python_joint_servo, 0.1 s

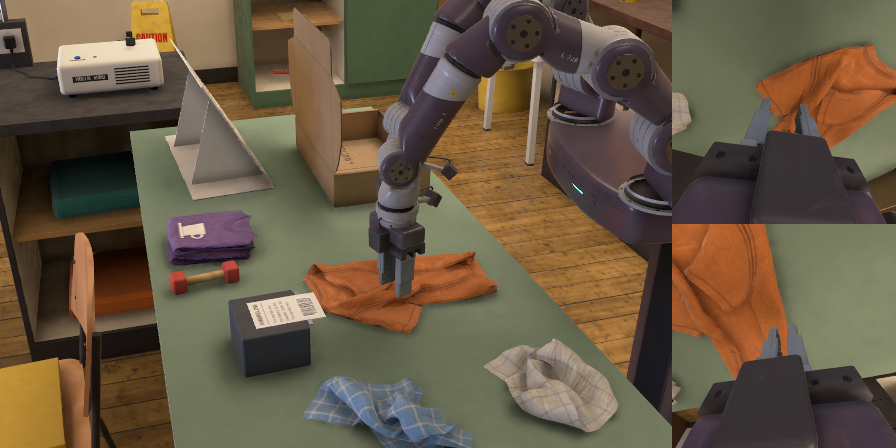R joints -22 37 23 90 -2 27 19, 455 -32 71, 4 0 -100, 8 -100 0, 14. L joints -4 42 15 92 1 31 30, 488 159 77, 0 -1 -100, 46 -89 1, 37. Torso joints 738. Base. Camera 678 1335 815, -7 -88 -47, -100 8 -1
right.servo_j([-0.387, 0.653, 0.409, 1.570, -0.034, 0.471, 0.333])
right.gripper.move(0.014)
left.servo_j([-0.064, 0.737, 0.257, 1.610, 0.023, 0.535, 0.528])
left.gripper.move(0.037)
torso.move(0.738)
base.move(0.000, 0.000, 0.000)

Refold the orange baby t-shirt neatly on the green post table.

right.servo_j([-0.387, 0.661, 0.408, 1.563, -0.034, 0.470, 0.332])
left.servo_j([-0.061, 0.725, 0.278, 1.641, 0.026, 0.495, 0.657])
